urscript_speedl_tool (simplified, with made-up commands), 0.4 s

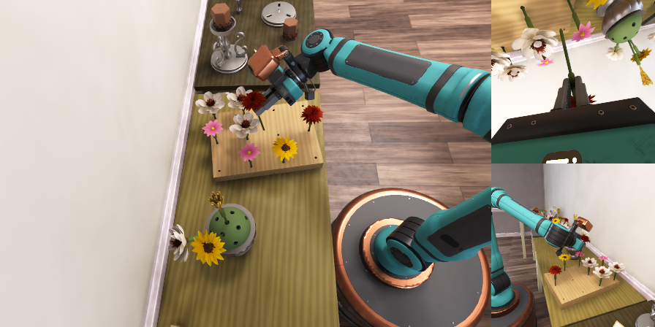R -23 653 496, -77 45 -45, 40 -20 -89, 10. Base. Camera 888, -8 89 44, 100 9 0

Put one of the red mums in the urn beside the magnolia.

speedl(in_tool([-0.092, 0.129, 0.182, -0.42, 0.17, 0.08]), a=5)
rq_move(255)
set_base([0.000, 0.000, 0.000])
